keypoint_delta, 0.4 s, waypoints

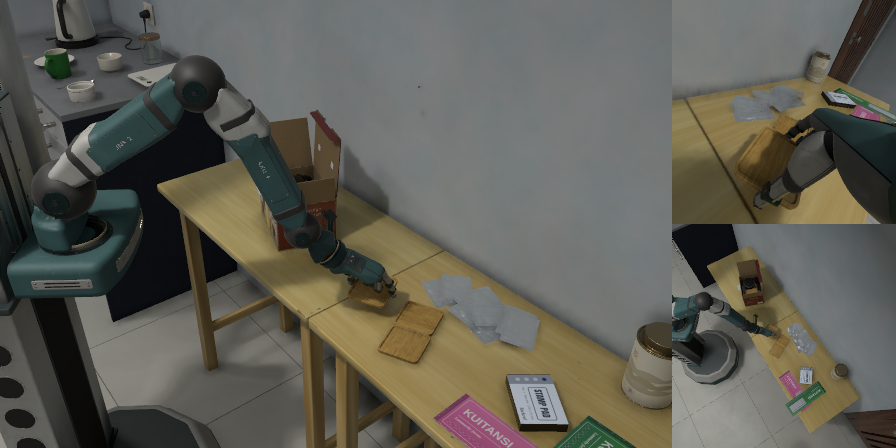R 76 870 1127, 20 89 40, 89 0 -46, 60, tips 15 -5 125, 15 95 126, 6 44 63. Base. Camera 923, 0 53 85, 100 1 0

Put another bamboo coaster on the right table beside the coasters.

R499536497513501493486501507t500512502i500488502m500500500 B500500500
